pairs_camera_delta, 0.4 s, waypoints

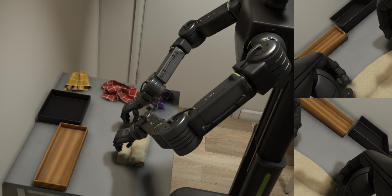R -71 106 1547, -2 86 52, -99 -9 11, 7, tips 13 31 103, 18 50 105, 3 52 105, -10 50 102, -23 52 92. L -87 186 1445, -4 70 72, 98 18 -12, 13, tips 13 -28 104, 18 -53 105, 3 -54 106, -10 -52 102, -23 -53 92. Base. Camera 1111, 11 -77 -63

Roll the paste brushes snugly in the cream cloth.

R: position x=-2 y=+8 z=+7 rotation rx=+0.2 ry=+0.8 rz=-1.0 grip=+1 thumb thumb_x=+0 thumb_y=-2 thumb_z=+0 index index_x=+0 index_y=+0 index_z=+0 middle middle_x=+0 middle_y=-1 middle_z=+0 ring ring_x=+0 ring_y=+0 ring_z=+0 little little_x=+0 little_y=+0 little_z=+0 | L: position x=-4 y=+6 z=+11 rotation rx=-0.5 ry=-1.1 rz=-5.1 grip=-3 thumb thumb_x=+0 thumb_y=-2 thumb_z=-1 index index_x=+0 index_y=+2 index_z=-1 middle middle_x=+0 middle_y=+3 middle_z=-1 ring ring_x=+0 ring_y=+0 ring_z=+0 little little_x=+0 little_y=+0 little_z=+0
